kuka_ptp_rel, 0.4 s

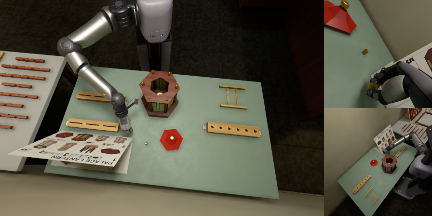R joints 88 62 65 103 -136 -40 65, 530 -218 53, 1 0 -100, 100 6 1, 9, tips 13 28 104, 20 50 105, 5 48 105, -9 34 51. Torso joints 768. Base. Camera 747 -78 865, -35 6 -93, 15 99 1

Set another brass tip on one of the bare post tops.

PTP_REL {A1 10.11, A2 0.59, A3 3.65, A4 9.81, A5 6.41, A6 -15.59, A7 4.57}
GRIP(0.0)
SET_thumb({thumb_x 0.3, thumb_y 1.2, thumb_z -1.0})
SET_index({index_x 0.2, index_y -1.2, index_z -0.2})
SET_middle({middle_x -0.1, middle_y -1.3, middle_z -0.4})
SET_ring({ring_x 0.0, ring_y 1.3, ring_z -2.4})
